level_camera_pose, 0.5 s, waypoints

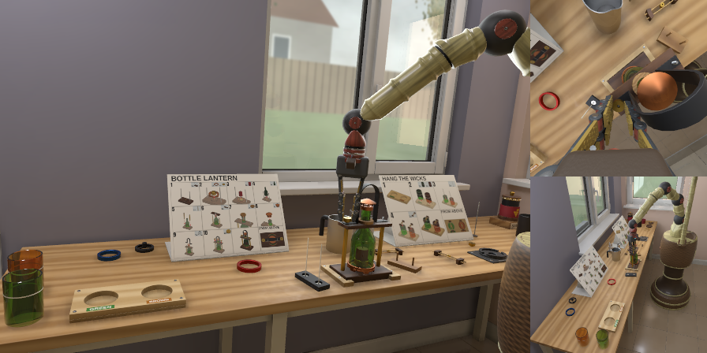R 269 282 1103, 0 100 0, 97 0 -26, 22. Base. Camera 486, 1 16 99, 100 -6 0
R567571526500600500597500474022 B500500500

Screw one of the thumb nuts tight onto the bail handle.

R567571526500600500537500407018
